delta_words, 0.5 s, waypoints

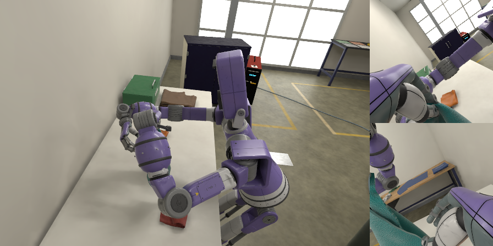R -158 726 895, 80 45 -39, -44 0 -90, 27, tips 16 29 123, 21 69 125, 4 72 125, -12 71 122. L -74 585 837, 2 94 35, -5 35 -94, 0, tips 16 -41 125, 22 -50 126, 5 -49 126, -13 -46 122. Base. Camera 991, 5 54 84, 100 -9 0

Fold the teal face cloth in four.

R right 26 down 21 near 12 ccw 1 open 5t499494501i500501500m500498500r500500500 L right 0t504463480i496524488m500513493r500499500 B500500500
